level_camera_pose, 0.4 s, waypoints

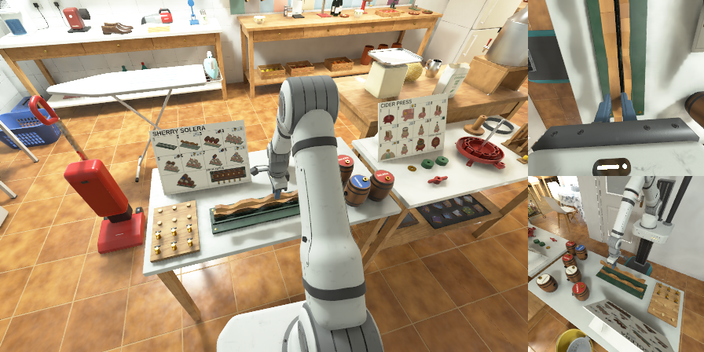R 50 732 620, 0 100 0, -26 0 97, 17. Base. Head -11 45. Camera 853, 0 71 70, 100 0 0
R512683405500600500474500597017 B500500500 E500500

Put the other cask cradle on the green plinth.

R510692406498600499474500596000
